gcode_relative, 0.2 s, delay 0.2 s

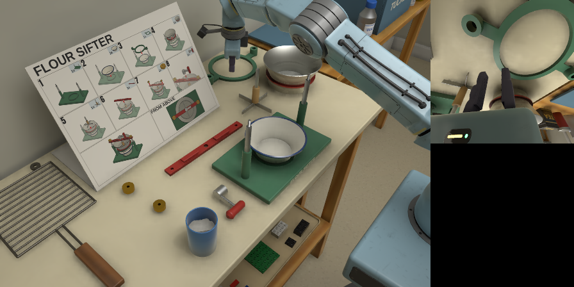R 750 -106 880, 0 0 -100, 62 -79 0, 26. Camera 101 701 1509, 49 -55 -68, -75 -66 0

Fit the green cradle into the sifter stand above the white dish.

G91 G1 X-1.2 Y-0.2 Z-20.1 A0.2 B0.2 C-0.1 S26.0
